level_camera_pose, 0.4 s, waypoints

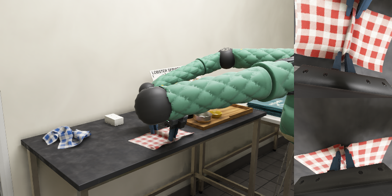R 33 567 1496, 16 97 -17, 73 0 68, 15. L 117 567 1405, -17 97 18, 73 0 68, 11. Base. Camera 583, 0 25 97, 100 1 0
R508642624516597483573500568015 L529642601483597518573500568011 B500500500

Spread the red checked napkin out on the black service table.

R509642624516597483573500568007 L530642601483597518573500568006
